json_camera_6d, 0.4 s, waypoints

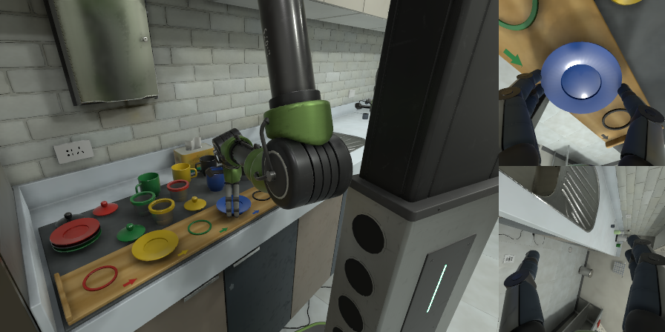R 513 -204 1050, 18 15 97, 10 -99 14, 126, tips 0 -75 146, 12 74 147, -12 74 147. L -51 121 823, 1 92 39, 0 -39 92, 108, tips 0 63 146, 12 -63 147, -12 -62 148. Base. Camera 482, -1 -92 -39
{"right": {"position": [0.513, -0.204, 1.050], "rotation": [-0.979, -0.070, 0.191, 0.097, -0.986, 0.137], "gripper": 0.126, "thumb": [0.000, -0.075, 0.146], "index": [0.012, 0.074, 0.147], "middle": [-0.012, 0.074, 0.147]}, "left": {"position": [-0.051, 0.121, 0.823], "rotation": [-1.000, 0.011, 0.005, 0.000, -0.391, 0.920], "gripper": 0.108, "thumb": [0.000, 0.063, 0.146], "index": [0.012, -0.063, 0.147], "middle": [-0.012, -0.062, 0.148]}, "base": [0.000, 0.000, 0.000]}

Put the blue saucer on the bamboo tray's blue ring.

{"right": {"position": [0.512, -0.204, 1.050], "rotation": [-0.979, -0.070, 0.191, 0.098, -0.986, 0.138], "gripper": 0.126, "thumb": [0.000, -0.075, 0.146], "index": [0.012, 0.074, 0.147], "middle": [-0.012, 0.074, 0.147]}, "left": {"position": [-0.051, 0.125, 0.825], "rotation": [-1.000, 0.011, 0.005, 0.000, -0.391, 0.920], "gripper": 0.114, "thumb": [0.000, 0.066, 0.146], "index": [0.012, -0.066, 0.147], "middle": [-0.012, -0.066, 0.148]}, "base": [0.000, 0.000, 0.000]}
